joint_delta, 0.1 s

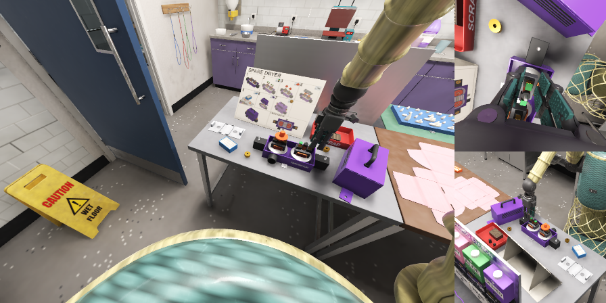R joints 152 -7 -12 115 18 -41 83, 658 -275 927, -1 0 -100, -97 25 1, 28. Torso joints 514. Base. Camera 129 14 1363, 68 13 -73, 18 -98 0

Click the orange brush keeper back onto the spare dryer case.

R497518500453463462452500 B500500500
